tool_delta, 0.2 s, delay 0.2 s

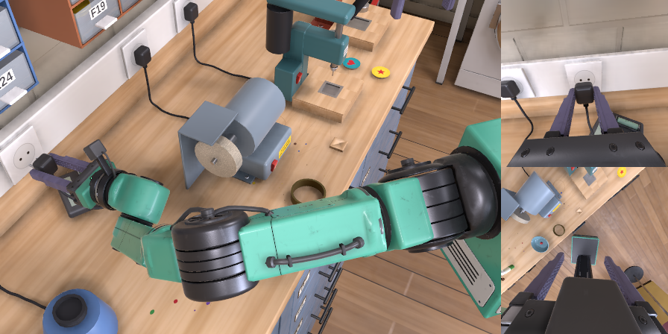R 270 454 746, 0 100 0, 96 0 29, 80. L -370 717 642, -87 18 46, 47 -1 88, 33. Camera 866, 0 75 67, 100 0 0

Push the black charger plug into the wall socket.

R500500500500500500500 L504502510500508501490
